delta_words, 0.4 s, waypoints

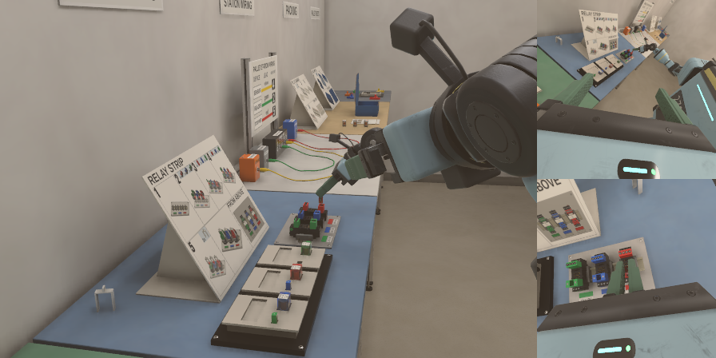R 138 449 1405, -68 72 16, 24 1 97, 8. L 138 117 507, -11 34 94, 93 -29 21, 110. Base. Camera 542, -1 28 96, 100 3 0

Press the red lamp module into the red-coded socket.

R right 3 down 2 near 3 tipaway 1 ccw 1 tipleft 1 close 7 L right 0 B500500500
